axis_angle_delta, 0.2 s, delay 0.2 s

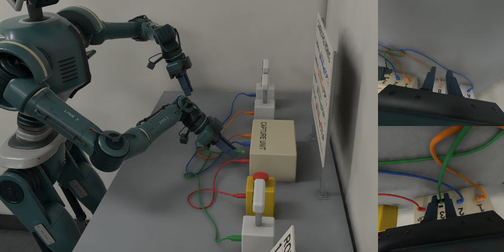R 589 1 888, 73 1 -68, -2 100 0, 16. L 415 243 990, 34 0 -94, 1 100 1, 26. Base. Camera 704 -1265 1587, -17 89 -43, 98 17 -5

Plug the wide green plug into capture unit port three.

right position: 0.5 -0.6 0.2; gripper: 0.0
left position: 0.0 0.0 0.0
base: 0.0 0.0 0.0
